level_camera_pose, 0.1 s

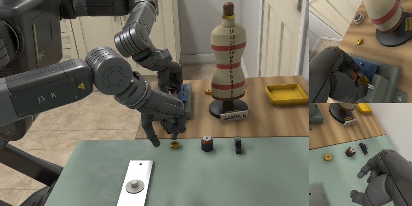R -20 416 598, 0 100 1, 88 0 47, 15, tips 15 26 124, 15 68 126, 7 43 74, -10 40 66, -21 39 60. L 4 459 879, 0 100 0, -74 0 -68, 9, tips 13 -30 125, 16 -64 126, 6 -43 69, -9 -40 61, -21 -40 54. Base. Camera 518, -5 48 88, 99 10 0
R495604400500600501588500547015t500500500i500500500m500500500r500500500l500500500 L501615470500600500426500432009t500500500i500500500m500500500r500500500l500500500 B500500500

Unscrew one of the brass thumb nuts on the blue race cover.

L501615470500600500425500434011t501501500i501499500m500499501r500500501l500500501
